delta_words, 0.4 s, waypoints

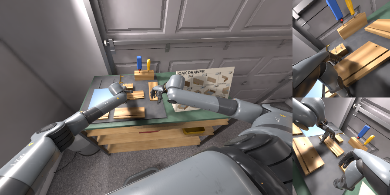R 64 505 428, -10 99 -10, -46 4 89, 45, tips 16 16 124, 26 77 125, 6 77 125, -15 78 121. L -172 606 548, 6 100 4, 13 3 -99, 96, tips 17 13 122, 29 -105 124, 6 -106 125, -18 -107 121. Base. Camera 633, 0 75 66, 100 0 0

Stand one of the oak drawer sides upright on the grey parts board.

R down 1 open 1t500500500i500500500m500500500r500500500 L down 1 tipaway 0 close 4t500496501i499509501m500504500r500505500
